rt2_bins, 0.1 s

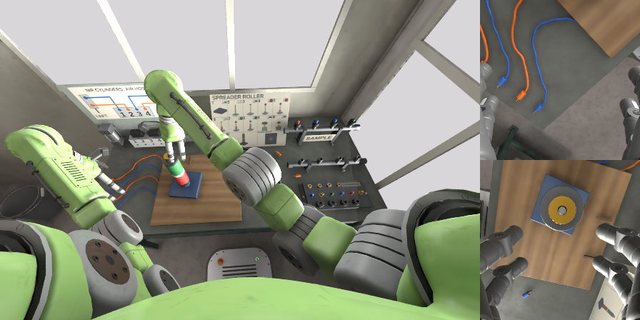R 485 209 320, -3 20 -98, 96 26 2, 70, tips 18 -43 147, 18 43 146, -18 43 146, -18 -43 147. L 407 472 242, 4 -5 -100, -75 -66 0, 126, tips 18 74 147, 18 -74 147, -18 -74 147, -18 74 147. Base. Camera 102 -1 835, 53 -4 -85, -7 -100 0

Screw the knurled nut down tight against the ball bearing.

0 129 117 129 142 130 128 113 128 128 128 128 128 128 128 128 128 128 128 128 128 128 128 128 128 128 0 128 128 128 128 128 128 128 128 128 128 128 128 128 128 128
